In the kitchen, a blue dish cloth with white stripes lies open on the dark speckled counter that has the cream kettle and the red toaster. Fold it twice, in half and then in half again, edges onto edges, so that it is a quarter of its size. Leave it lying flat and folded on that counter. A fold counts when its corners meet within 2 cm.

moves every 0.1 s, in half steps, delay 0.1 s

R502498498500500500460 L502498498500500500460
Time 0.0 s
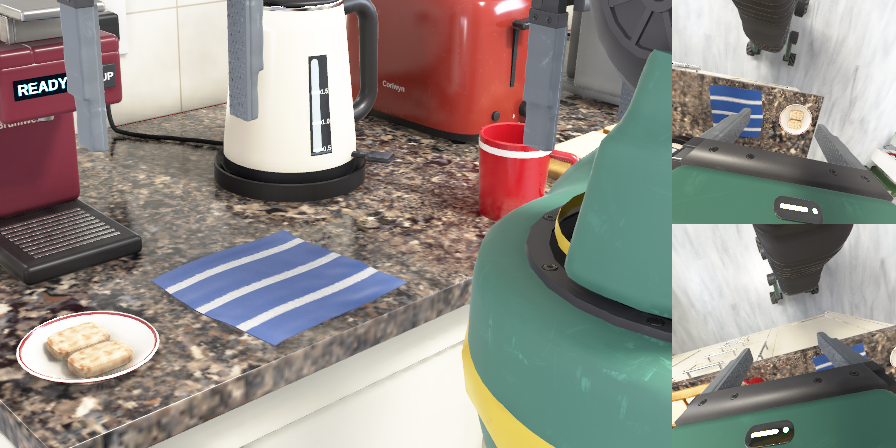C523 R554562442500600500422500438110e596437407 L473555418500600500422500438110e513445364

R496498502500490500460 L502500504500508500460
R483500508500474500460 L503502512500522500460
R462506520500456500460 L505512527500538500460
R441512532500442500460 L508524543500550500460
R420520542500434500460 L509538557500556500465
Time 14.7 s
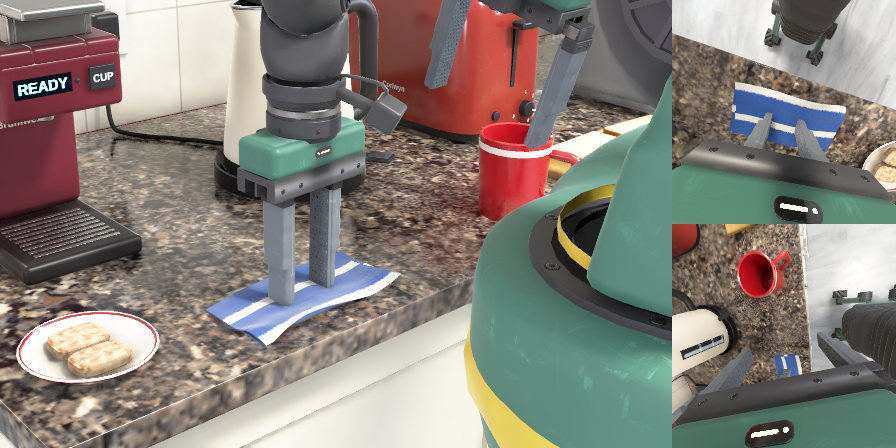C523 R537567472482597518569526433110e608451443 L495604451500600500431500428040e487488389

L500502496
L500502496500500500492
hold
L500502496500500498492
hold
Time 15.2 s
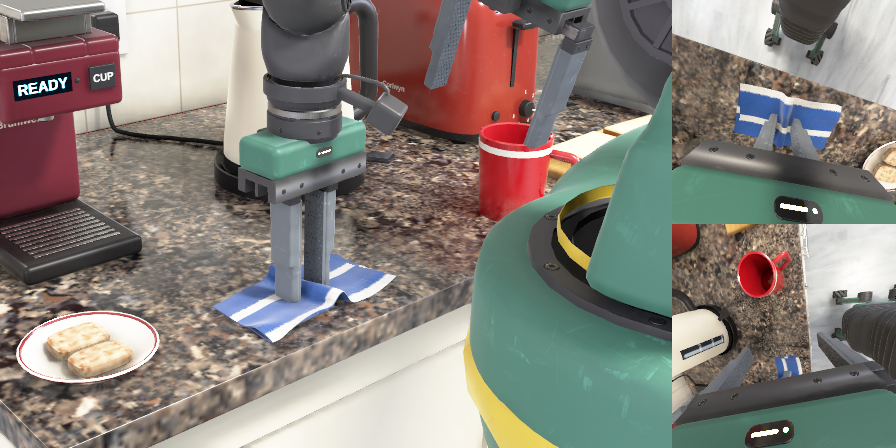C523 R537567472482597518569526433110e608451443 L495604451500600501431500428019e487488389

L500502496500500500492
hold
L500502496498500500496
hold
hold
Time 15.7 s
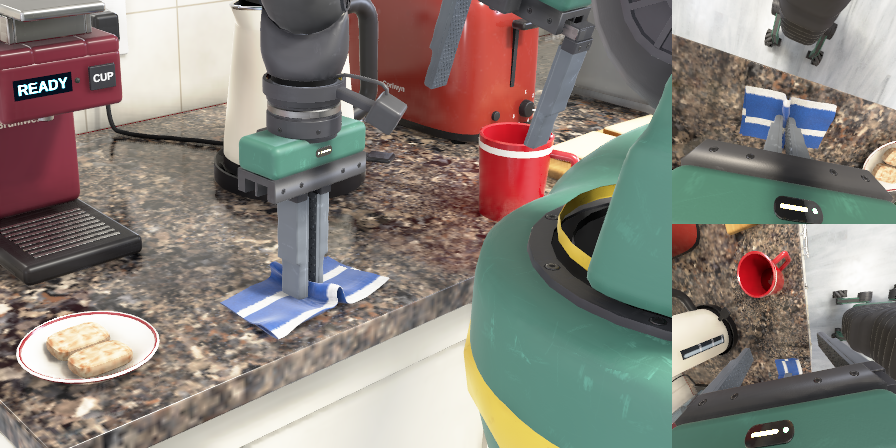C523 R537567472482597518569526433110e608451443 L495604451500600500430500428008e487488389

hold
L500504496500500500497
hold
L498504498500500500497
hold
L498504496
hold
L498496498500500500497
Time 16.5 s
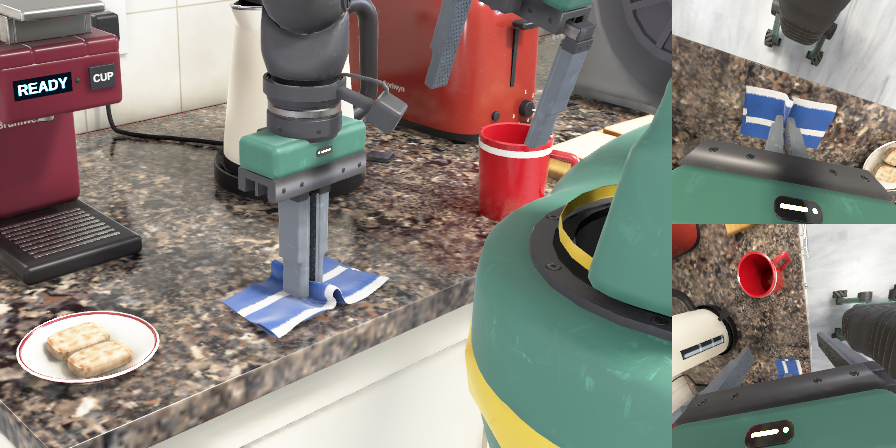C523 R537567472482597518569526433110e608451443 L496604451500600500430500428006e487488389

L498482498
L500466496500500498500
L500444496502500496500
L500428496505500494497
L500424496507500493500
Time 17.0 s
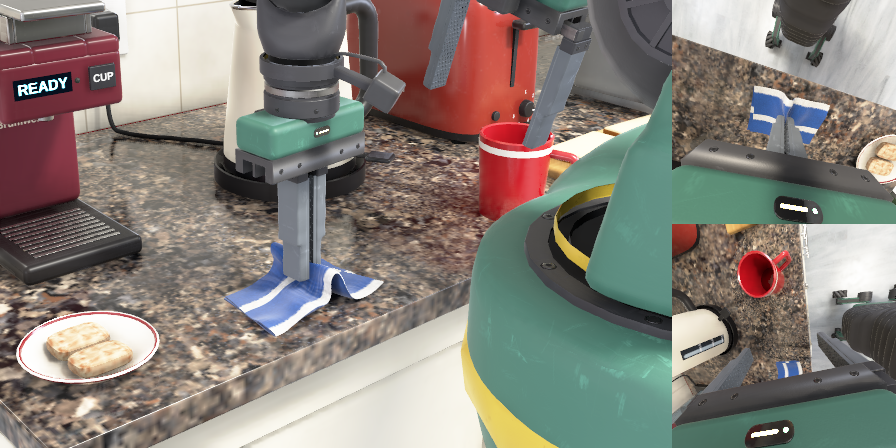C523 R537567472482597518569526433110e608451442 L495597451501600501430501428004e487484386

L502430496509500489500e480470460
L500446498509500489500e478482462
L498464498511500487500
L497486494518500482500
L493502489524500476500
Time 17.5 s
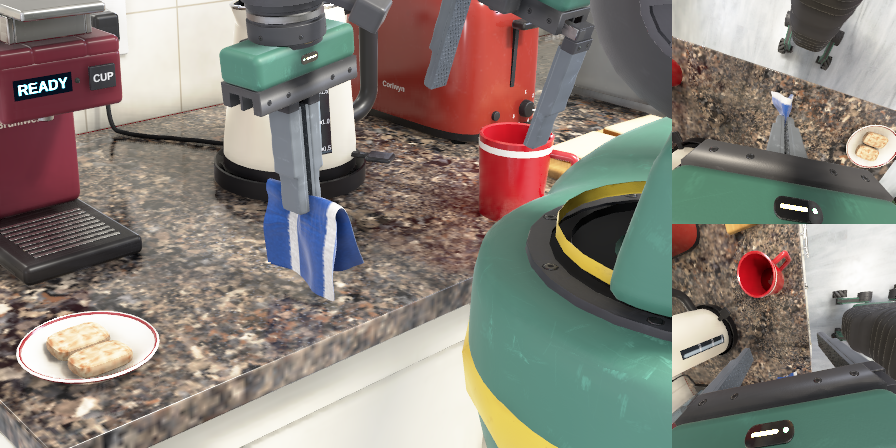C523 R537567472482597518569526433110e608451442 L495582451509599509431513429003e483476376

L488514483527500472500
L482520478529500473500
L475528471529500473500
L469534467529500473500
L467536465527500474500
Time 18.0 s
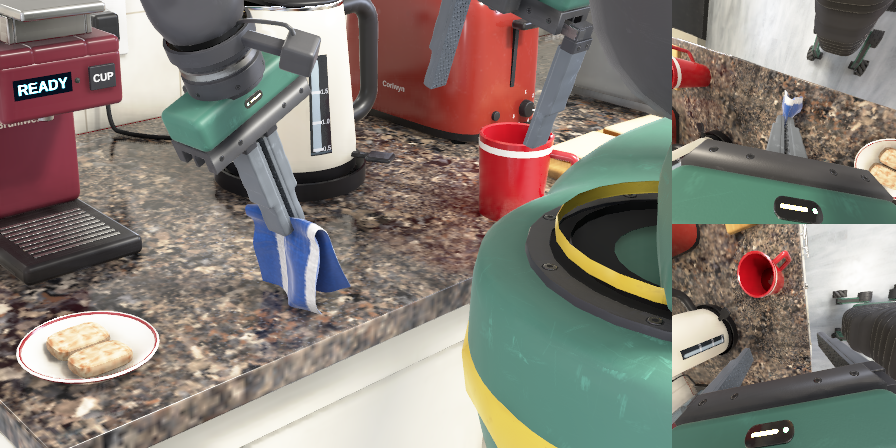C523 R537567472482597518569526433110e608451442 L491586447531590531437544436003e468485358

L465538462522500480500e460602414
L467538463513500485500
L469536465509500491500
L475528469
L480520474
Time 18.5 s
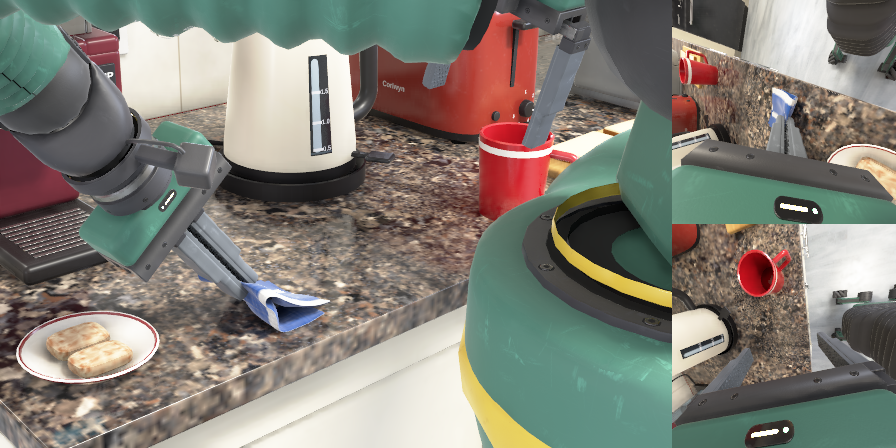C523 R536567472482597518569526433110e608451443 L483596439545577545446564445003e458507338

L486512483
L491506487
L497502494
hold
hold
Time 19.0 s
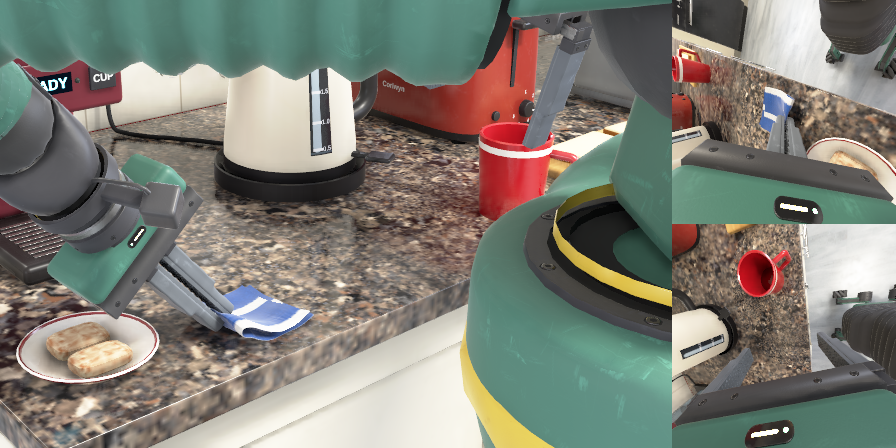C523 R537567472482597518569526433110e608451443 L478600433545576546447565445003e458510334

hold
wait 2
L504496500
hold
hold
L504496498500500500511
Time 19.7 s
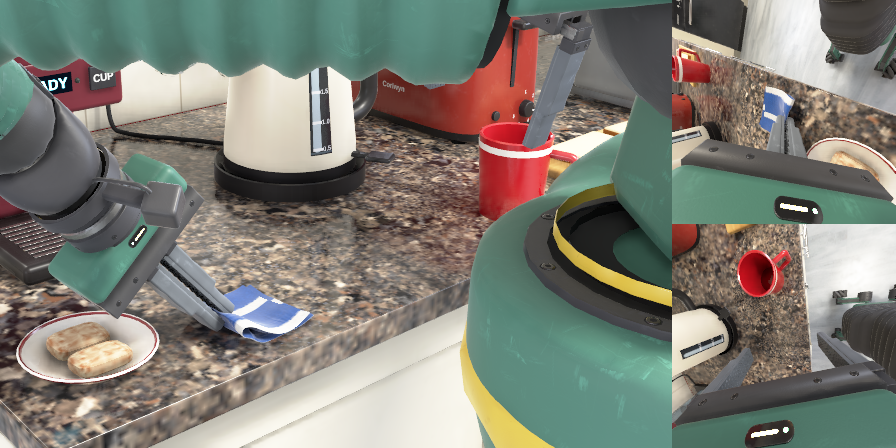C523 R537567472482597518569526433110e608451443 L478600434545577546447564445003e458510334

hold
L500492498500498502500
L495486491
L491480485496500504500
L494472483489500509500
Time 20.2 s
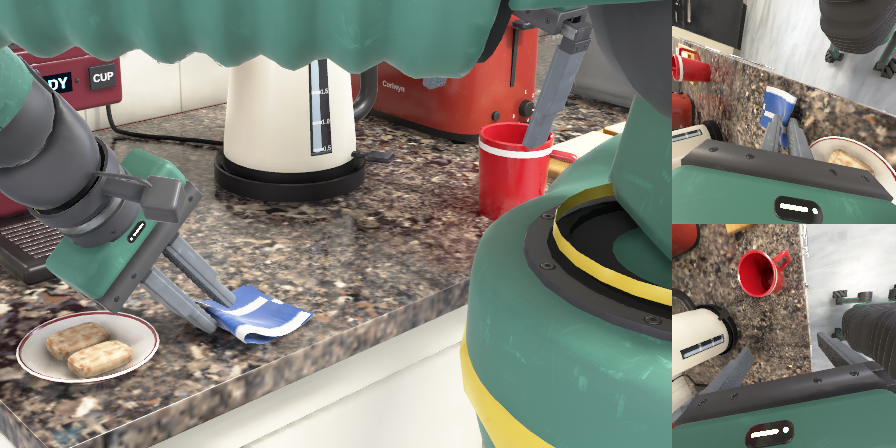C523 R537567472482597518569526433110e608451443 L477599432544577546447564444014e458509334

L499466486482500516522
L513468491478502522500
L526474497473502526500e531406569
L538486502471500527500e542412584
L542496504471500527500
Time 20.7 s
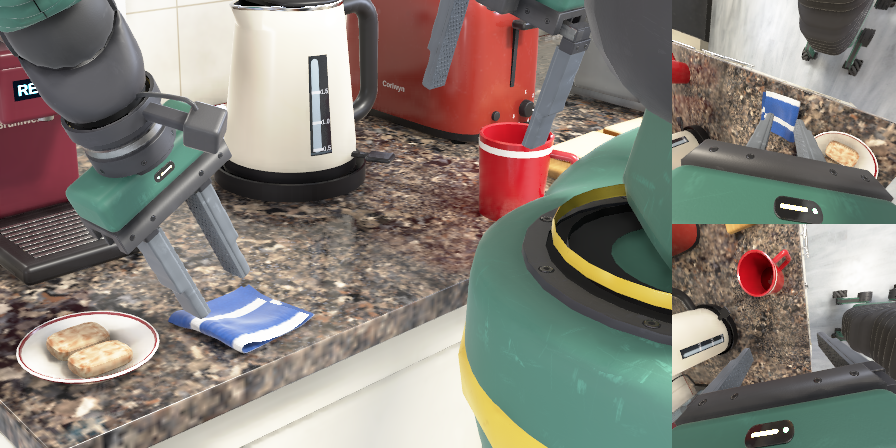C523 R536567472482597518569526433110e608451443 L480593430530591530437542435036e462489342

L540506506473500528500
L533516507473500528500
L526526504473500526500
L516532504476500524500
L508532503482500516500
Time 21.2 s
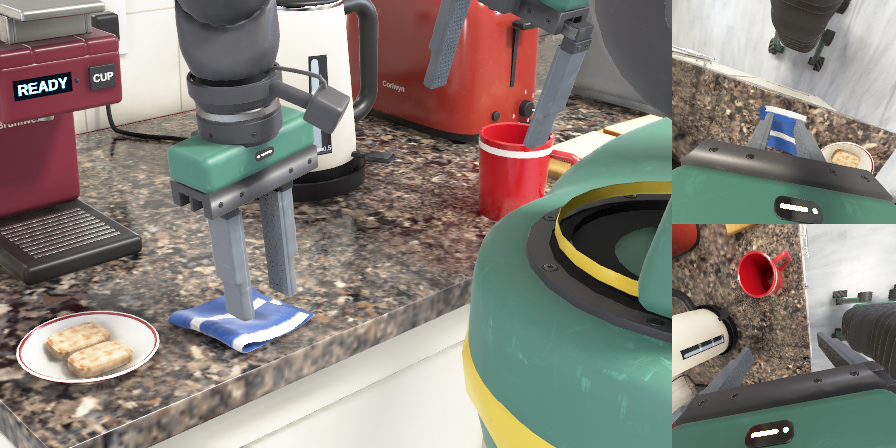C523 R537567472482597518569526433110e608451442 L488596432509599509431513429036e477476368

L504528500489500511500
L502520498
L500512496
L500504496
hold
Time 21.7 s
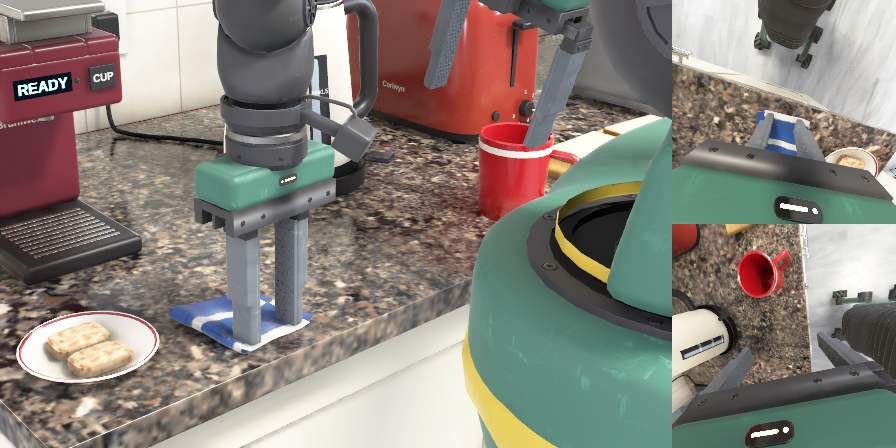C523 R537567472482597518569526433110e608451442 L489603432500600500431500428036e482479378

hold
hold
L498488496
L498472496500502500500e493490485
L498444496
L496416496500500500540
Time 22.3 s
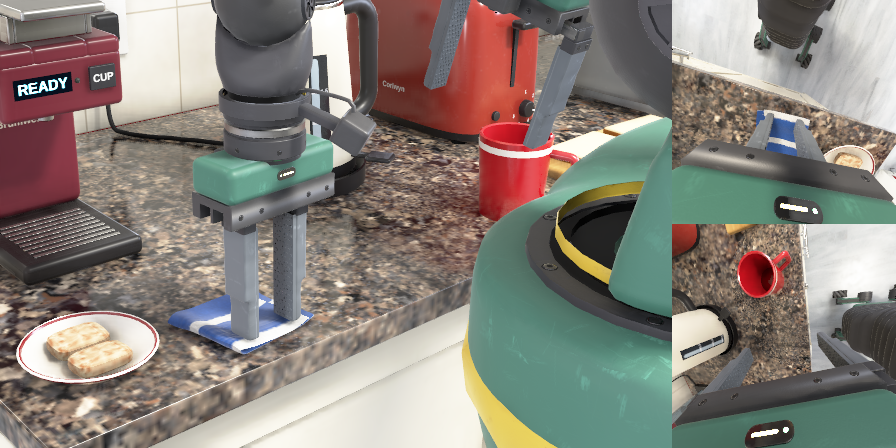C523 R537567472482597518569526433110e608451442 L488601432500600500430500428036e482477377

L494396497500500500540
L494390497500500500540
L492392499500500500540e510458459
L490402499500500498538
L492424497
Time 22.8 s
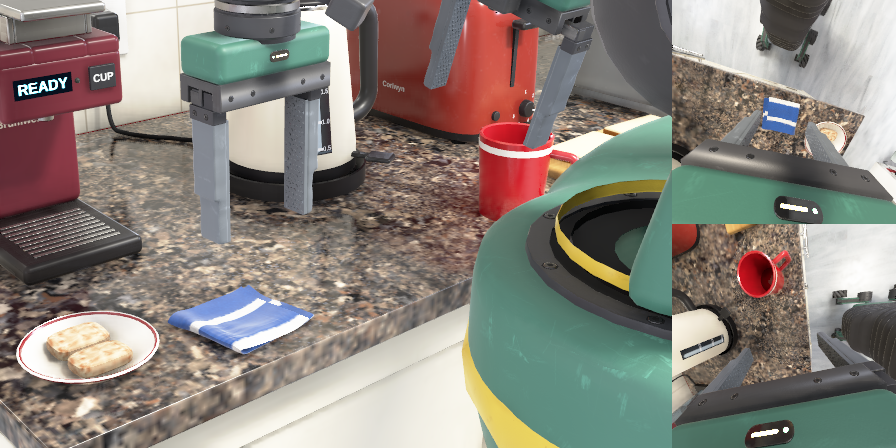C523 R537567472482597518569526433110e608451443 L487579432499600500430500428076e485464366

L496446498
L498470498
hold
hold
hold
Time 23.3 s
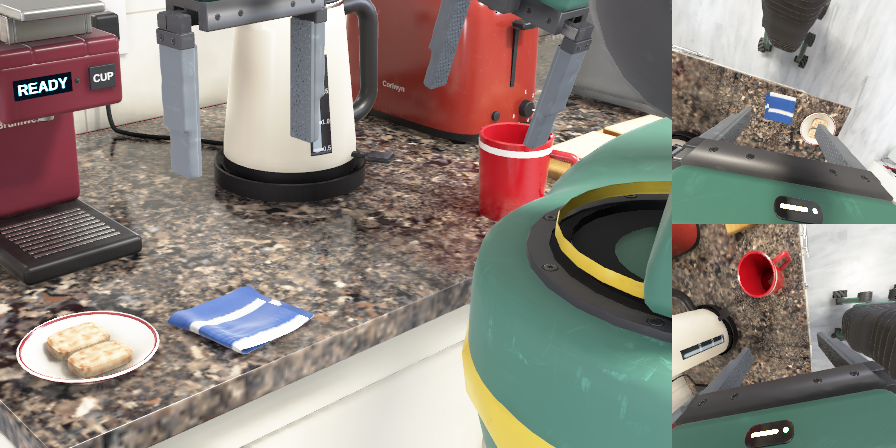C523 R537567472482597518569526433110e608451442 L485564432500600500430500428110e487459362

hold
hold
L500498496
hold
hold
